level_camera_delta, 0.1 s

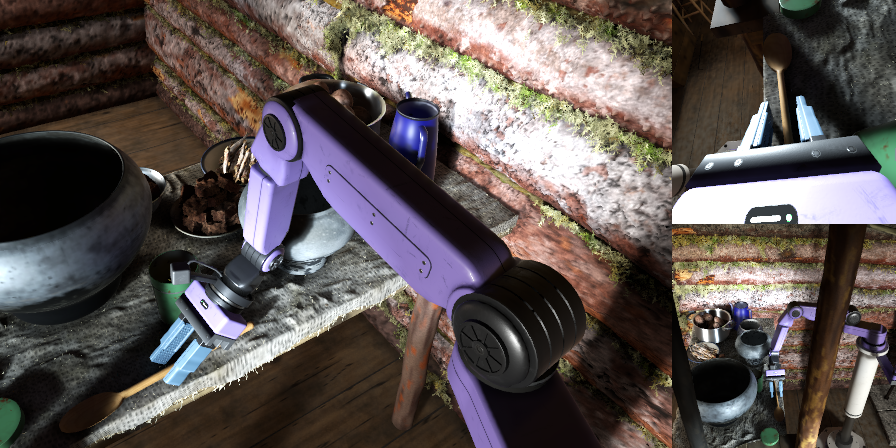R -213 682 477, -61 63 -48, -62 0 78, 35. Camera 701, 3 65 76, 100 -4 0

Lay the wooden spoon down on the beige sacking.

R501491499500500500500
